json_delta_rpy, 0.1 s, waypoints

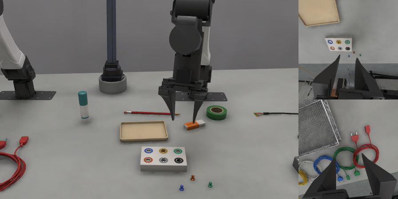R 398 -296 116, -7 3 -100, 2 100 3, 75. L 395 219 113, 33 -9 -94, 24 97 0, 45. Camera 1019 147 474, -89 -1 -45, -2 100 0

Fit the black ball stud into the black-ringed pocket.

{"done": true}
